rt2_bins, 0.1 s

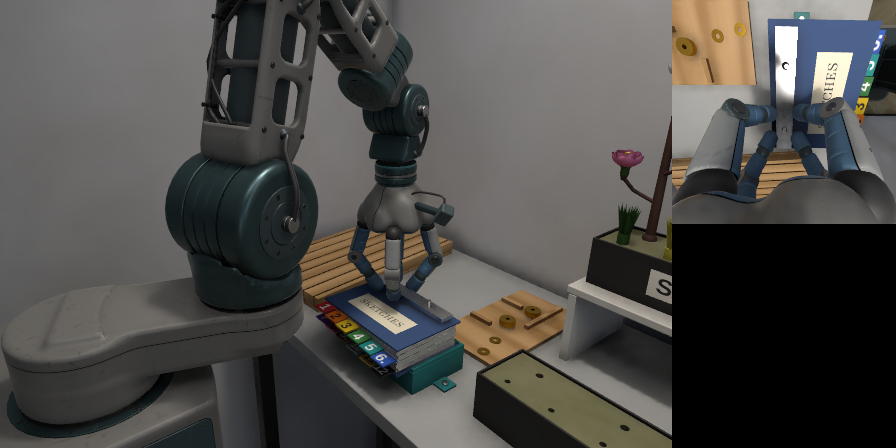R 493 17 95, 0 -2 -100, -69 72 -1, 33, tips 0 -25 157, 28 0 157, 0 27 157, -26 0 156. Base. Camera 5 -503 471, 55 75 -37, 80 -60 -2

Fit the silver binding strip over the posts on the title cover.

0 128 128 128 128 128 128 189 128 127 128 129 128 128 128 129 128 127 128 128 128 128 128
